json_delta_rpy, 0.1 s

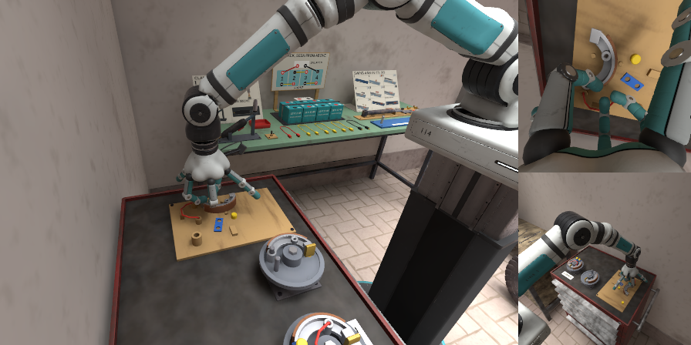R 663 -228 44, -5 -4 -100, 68 73 -7, 19, tips 0 -18 132, 113 -36 129, 10 14 132, -11 14 132, -112 -37 129. Base. Camera 811 324 476, -39 -76 -52, -90 43 5

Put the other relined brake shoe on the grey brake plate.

{"arm": {"position": {"x": 0.1, "y": -0.6, "z": -1.0}, "rotation": {"roll": 0.0, "pitch": 0.0, "yaw": 0.5}}}
